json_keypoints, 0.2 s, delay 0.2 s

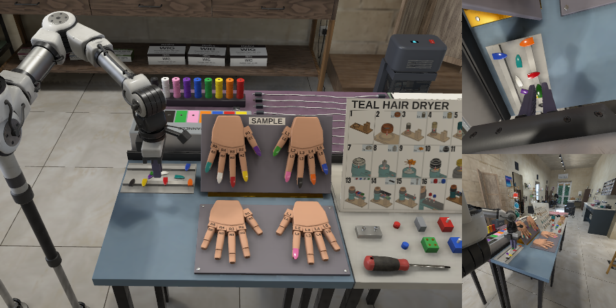R 561 138 924, -1 0 -100, 11 -99 0, 13. Base. Camera 822 -661 1665, -6 77 -64, 100 9 2
{"arm": {"points": [562.4, 137.4, 1043.8, 559.6, 154.0, 923.9, 563.0, 121.5, 923.8]}, "base": [0.0, 0.0, 0.000]}

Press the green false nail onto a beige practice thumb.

{"arm": {"points": [655.2, 97.5, 1043.8, 659.4, 106.4, 923.7, 649.2, 89.2, 923.8]}, "base": [0.1, 0.0, 0.000]}
